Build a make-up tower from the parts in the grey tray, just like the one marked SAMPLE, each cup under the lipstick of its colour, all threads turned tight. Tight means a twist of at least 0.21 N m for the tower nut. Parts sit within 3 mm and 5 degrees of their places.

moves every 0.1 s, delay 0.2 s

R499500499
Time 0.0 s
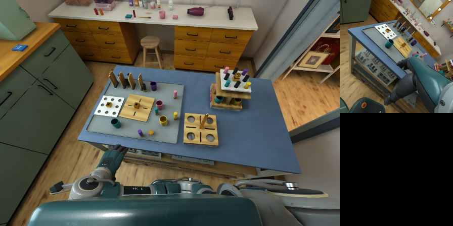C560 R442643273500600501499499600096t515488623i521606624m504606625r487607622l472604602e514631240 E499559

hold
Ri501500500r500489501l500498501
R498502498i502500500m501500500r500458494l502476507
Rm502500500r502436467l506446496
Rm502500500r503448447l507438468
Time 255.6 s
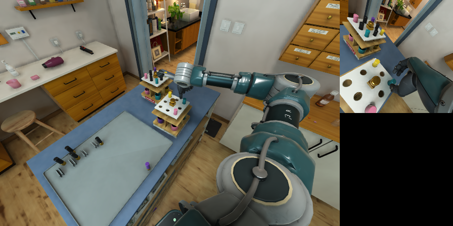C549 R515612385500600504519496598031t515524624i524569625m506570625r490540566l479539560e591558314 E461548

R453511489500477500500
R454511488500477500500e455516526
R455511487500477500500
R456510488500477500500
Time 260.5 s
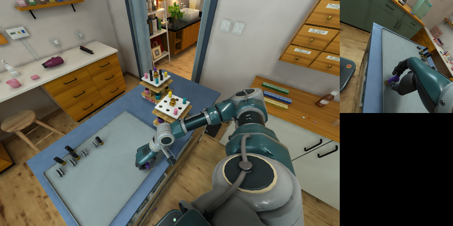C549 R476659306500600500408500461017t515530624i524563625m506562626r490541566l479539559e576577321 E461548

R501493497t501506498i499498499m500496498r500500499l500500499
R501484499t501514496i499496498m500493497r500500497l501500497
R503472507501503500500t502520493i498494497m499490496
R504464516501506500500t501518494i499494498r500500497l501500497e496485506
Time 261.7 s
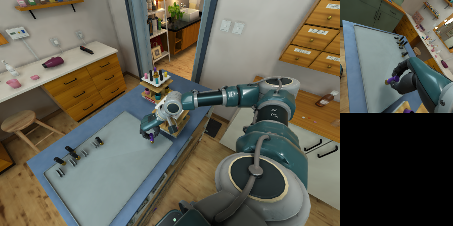C549 R482627339499600501400499497012t516533624i523558624m506561625r490541558l479540553e590561316 E461548

R510470547501516500500
R510470547501516500500r499501499l500501499
R510470547500516500500
R509473546501516500500e467503523
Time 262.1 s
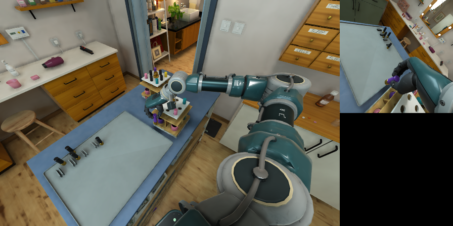C549 R486614359499600501402499520012t515533624i523559624m506561625r490541557l478541552e590558315 E461548

R508487540501514500500r500501499e466504523
R507504532501511500500t499512496i500496499m500491496
R505515518t499511496r500501499
R503516506501503499500t499510497i500497500m500492497
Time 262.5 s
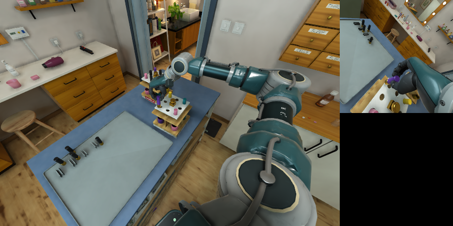C549 R489608375498600500407498537012t515533624i523559624m506561625r490542556l478542551e588557317 E461548

R501510499
Ri499498499
hold
hold
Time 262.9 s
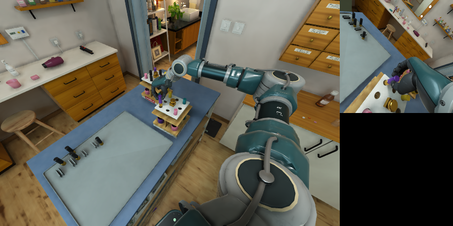C549 R490613379499600501409499541012t515533624i524558625m506561625r490543556l478542551e587558318 E461548

hold
hold
R501500497
hold
hold
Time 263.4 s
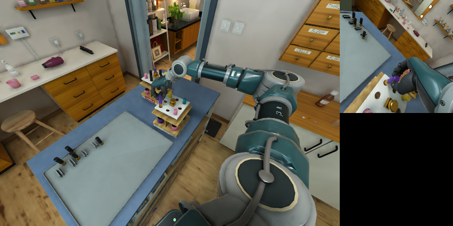C549 R490613379499600501409499541012t515533624i523558624m506561625r490543556l478542551e587558318 E461548

hold
R501501498
R500502498
R500504498
R500505498
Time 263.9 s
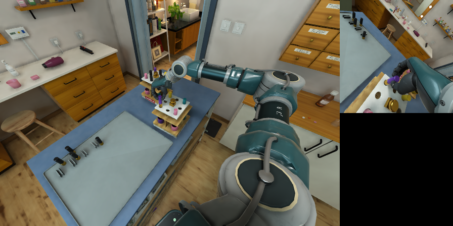C549 R490613379499600501409499541012t515533624i523558624m506561625r490543556l478542551e587558318 E461548

R501506498
R501506498501499500500
R501506498
R501506498
